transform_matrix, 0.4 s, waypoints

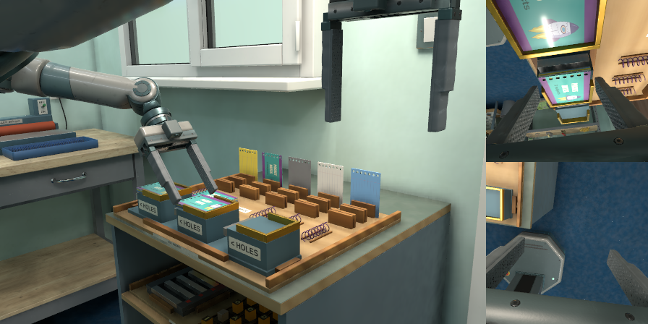R 529 -233 290, 0 0 -100, 0 -100 0, 128. L 560 206 95, -1 -66 -75, 100 0 -1, 86. Base. Camera 42 -500 360, 67 71 -23, 72 -69 -3
right matrix: 1.000 0.000 -0.002 0.529 0.000 -1.000 -0.001 -0.233 -0.002 0.001 -1.000 0.290; gripper: 0.128
left matrix: -0.006 1.000 -0.005 0.560 0.748 0.001 -0.663 0.206 -0.663 -0.008 -0.748 0.095; gripper: 0.086
base: 0.000 0.000 0.000

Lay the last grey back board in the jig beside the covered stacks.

right matrix: 1.000 0.000 0.000 0.529 0.000 -1.000 -0.001 -0.233 0.000 0.001 -1.000 0.290
left matrix: -0.008 1.000 -0.007 0.560 0.746 0.001 -0.665 0.209 -0.665 -0.010 -0.746 0.112
base: 0.000 -0.001 0.000
